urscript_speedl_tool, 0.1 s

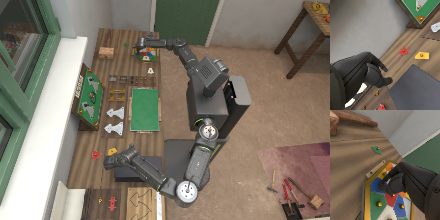R -83 1216 1420, 1 100 3, -22 -2 97, 1, tips 13 30 105, 14 49 106, 6 37 54, -8 35 48, -18 35 43. L -148 1110 412, 0 100 0, 99 0 -14, 10, tips 13 -24 105, 13 -56 105, 5 -36 62, -8 -34 56, -18 -33 50. Base. Camera 1251, 9 81 57, 99 -11 0

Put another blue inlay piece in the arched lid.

speedl(in_tool([-0.005, -0.005, 0.011, -0.05, 0.05, 0.00]), a=5) # right
rq_move(254) # right
set_thumb([0.001, -0.029, 0.010]) # right
set_index([-0.007, 0.022, 0.007]) # right
set_middle([0.000, 0.000, 0.000]) # right
set_ring([0.000, 0.000, 0.000]) # right
set_little([0.000, 0.000, 0.000]) # right
speedl(in_tool([0.000, 0.000, 0.000, 0.00, 0.00, 0.00]), a=5) # left
rq_move(223) # left
set_thumb([0.000, 0.000, 0.000]) # left
set_index([0.000, 0.000, 0.000]) # left
set_middle([0.000, 0.000, 0.000]) # left
set_ring([0.000, 0.000, 0.000]) # left
set_little([0.000, 0.000, 0.000]) # left
set_base([0.000, 0.000, 0.00])
